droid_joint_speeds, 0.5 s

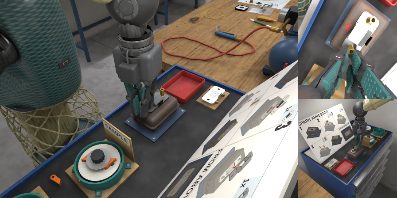R joints 160 13 13 105 -19 -59 106, 692 -205 90, 0 -1 -100, 100 5 0, 9. Torso joints 484. Camera 894 -517 438, -38 64 -67, 88 47 -5

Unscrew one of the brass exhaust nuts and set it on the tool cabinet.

[-0.06, 0.13, 0.14, -0.03, -0.18, -0.07, -0.52, 1.00, 0.000]
